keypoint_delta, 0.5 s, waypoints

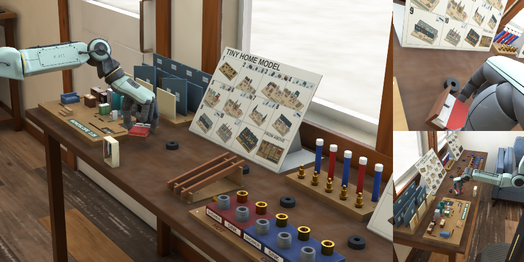R -158 675 1804, 2 100 -1, 97 -3 -25, 31, tips 19 21 148, 19 89 150, 8 54 76, -13 51 67. Base. Camera 721, 1 36 93, 100 -2 0

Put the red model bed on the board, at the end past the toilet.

R477496588520500510475501489t501510499i501489499m500500500r500499501
